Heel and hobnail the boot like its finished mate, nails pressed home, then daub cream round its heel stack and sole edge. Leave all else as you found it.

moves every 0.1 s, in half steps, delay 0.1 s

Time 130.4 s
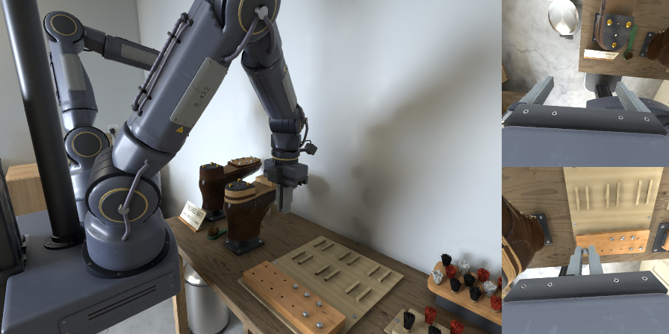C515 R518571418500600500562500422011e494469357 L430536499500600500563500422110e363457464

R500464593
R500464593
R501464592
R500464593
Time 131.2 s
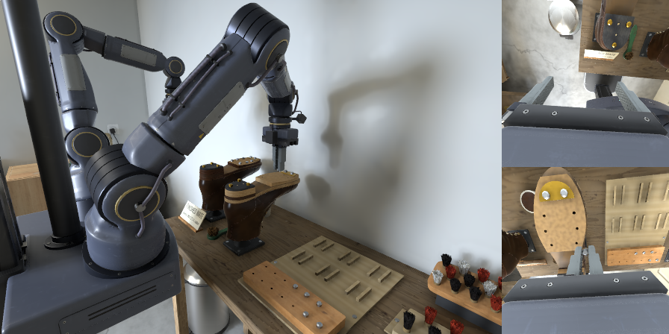C515 R519555460499600500562500422011e500478386 L430536499500600500563500422110e362457464

R500478593e495538586
R501502580e496542577
R500532554e500540554
R500546528
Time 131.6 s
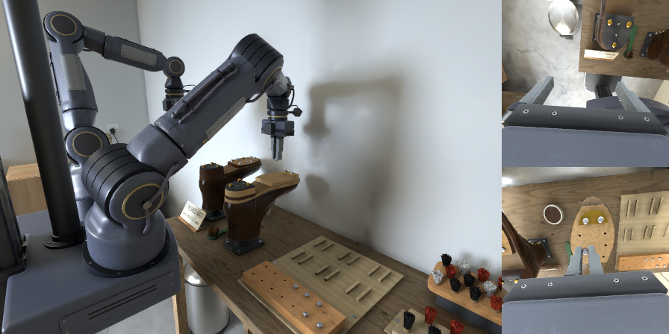C515 R519556477500600500562500422011e499487402 L430536500500600500563500422110e362457464

R501540510
R500522500
hold
R499500497
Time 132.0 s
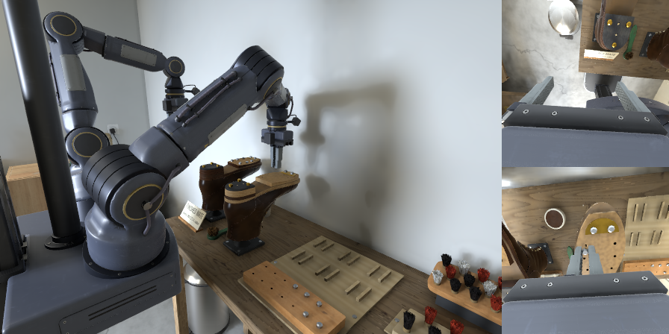C515 R519562478500600500562500422011e500489403 L430536499500600500563500422110e362457464

hold
hold
R499508497
R499518497
R499518497
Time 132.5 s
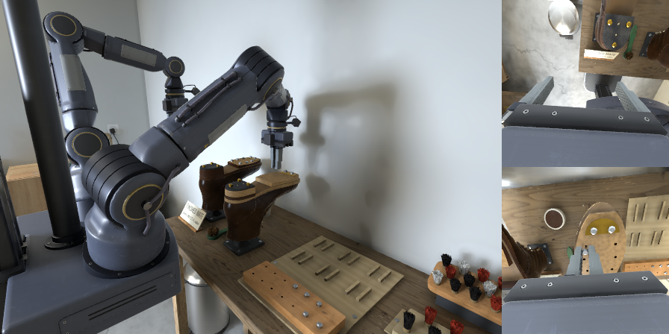C515 R519563478500600500562500422011e500490403 L430536500500600500563500422110e362457464

R499512497
R499512497
R499512497
R499508497
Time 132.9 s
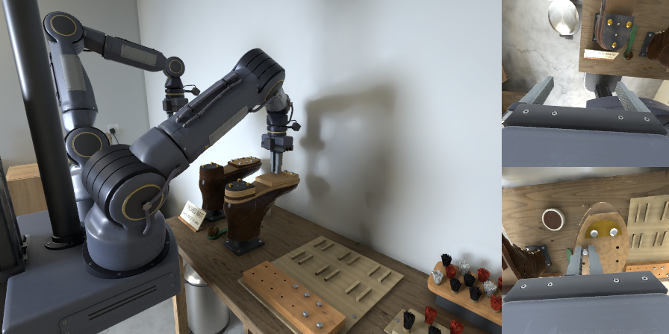C515 R519566478500600500562500422011e501491404 L430536499500600500563500422110e362457464

hold
hold
R499502497500500500511
hold
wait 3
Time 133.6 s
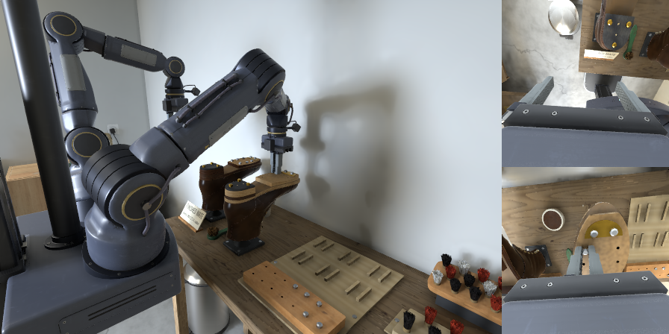C515 R519567478500600500562500422019e501491404 L430536500500600500563500422110e363457464

hold
R498490499
R498478499
R499460490
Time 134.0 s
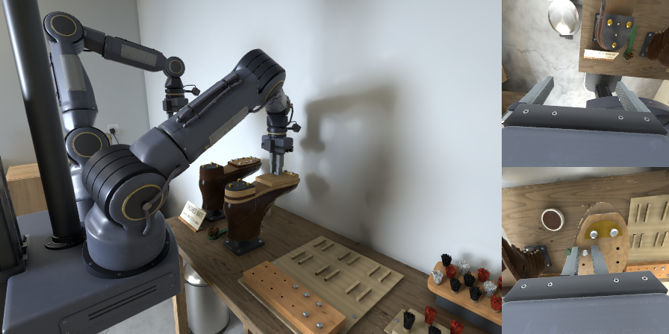C515 R519567478500600500562500422022e501491404 L430536500500600500563500422110e362457464

R501442475
R501448447
R504478416
R505504398e510462413
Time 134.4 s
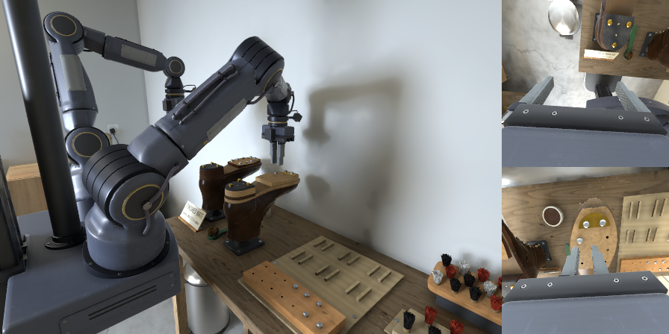C515 R519557473500600500562500422022e500484397 L430536500500600500563500422110e362457464

R504516393e506468413
R503520394e498470417
R503520394
R503520394
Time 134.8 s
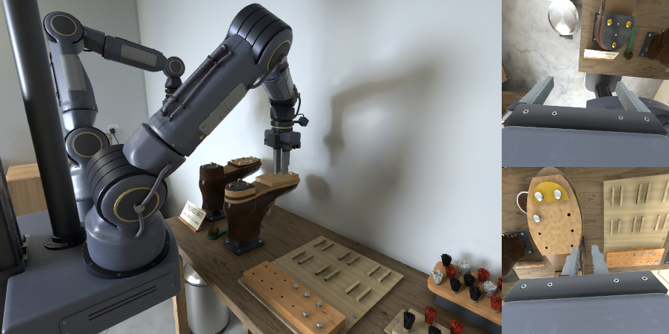C515 R521560447500600500562500422022e500474373 L430535499500600500563500422110e362457464

R504522393
R504520395
R504520395
R503522397
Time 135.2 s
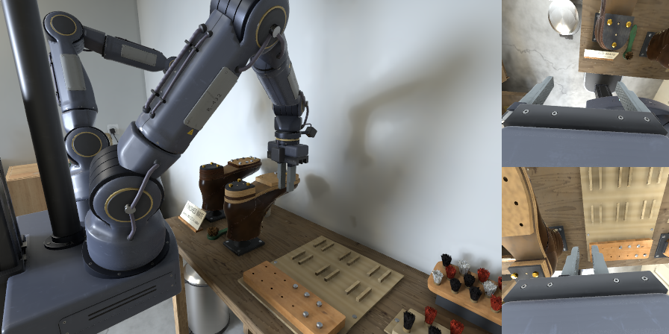C515 R522565424500600501562500422022e494469358 L430536499500600500563500422110e363457464

R503524394
R502532399
R503544406
R503562418
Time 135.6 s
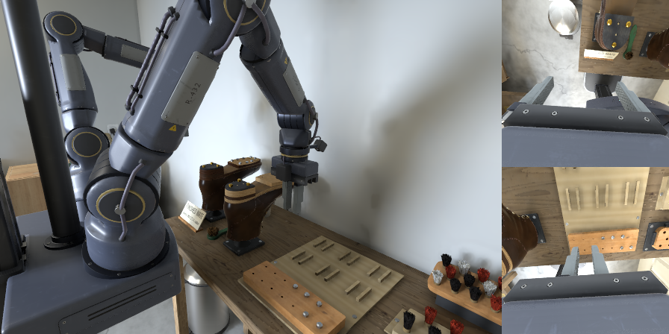C515 R523572401500600501562501422022e488466348 L430535499500600500563500422110e363457464

R503580437e529522487
R501594459e551536500
R500602477e562546516
R497600489e563550526
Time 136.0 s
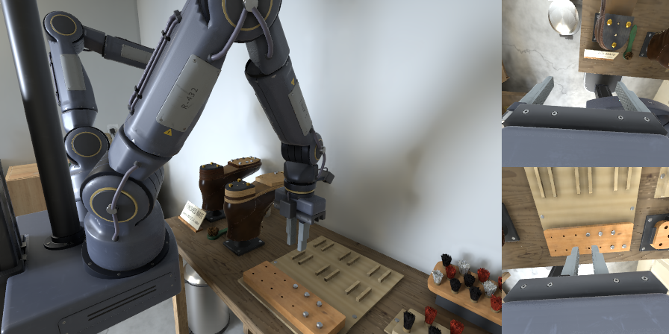C515 R524591389499600500562501422022e498473348 L430535499500600500563500422110e363457464

R497590498e559550531
R497570501e545542529
R498548499e531530523
R498526499e515516514
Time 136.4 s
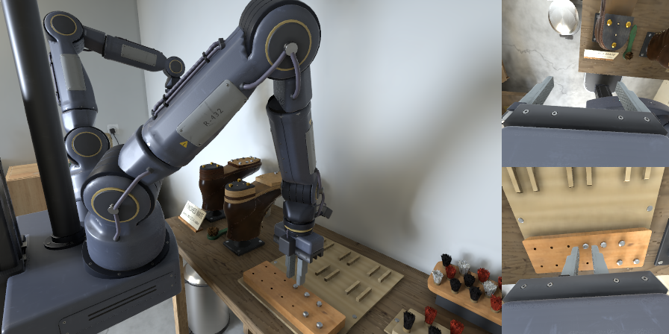C515 R523608389499600500562501422022e507481353 L430536499500600500563500422110e363457464

Re506506506
hold
hold
hold
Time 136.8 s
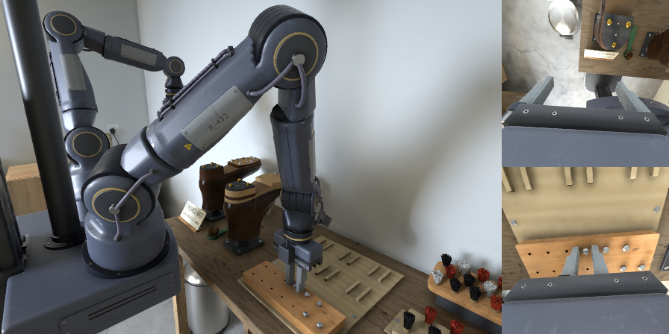C515 R523611389500600500562500422022e509484354 L430536499500600500563500422110e363457464

R498500499500500500479
hold
hold
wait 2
R498498499
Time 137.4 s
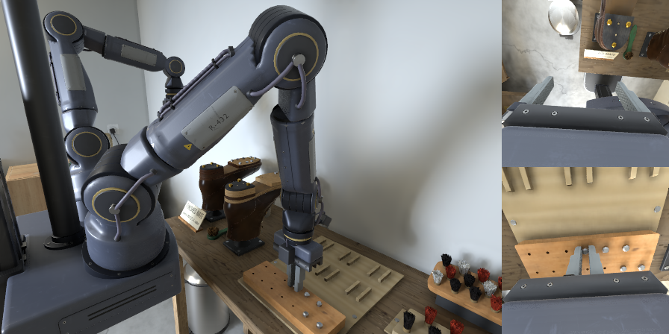C515 R523612388500600500562500422011e509484354 L430536499500600500563500422110e363457464

R500490500
R500478500
R499464513
R499452537
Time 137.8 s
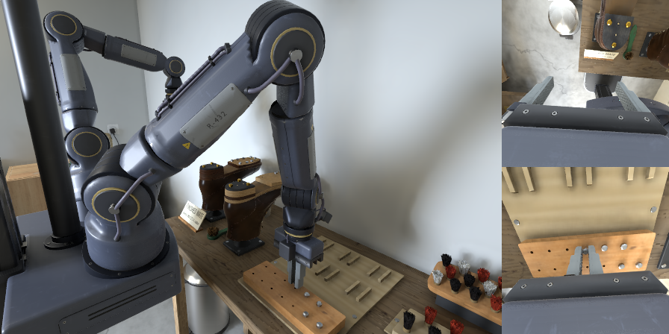C515 R523608389500600500562500422011e508482354 L430536499500600500563500422110e363457464

R502444559
R504438575
R503436584
R503438584
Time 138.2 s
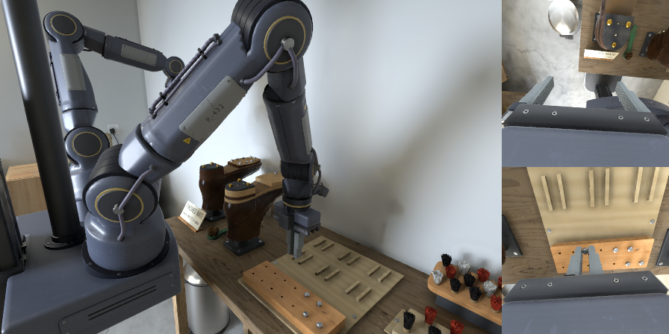C515 R524594406500600500562500422011e503477358 L430536499500600500563500422110e363457464

R504438582
R503436584
R504434586
R503436584e502504536
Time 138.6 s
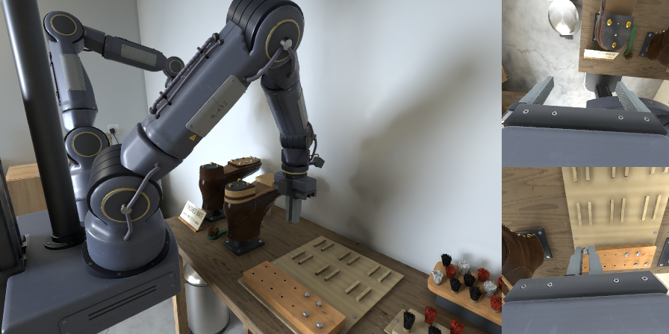C515 R526580424500600500562500422011e502475365 L430536499500600500563500422110e363457464

R503438581e505508538
R504436582e504508544
R504436582e502510550
R504438582e500514554
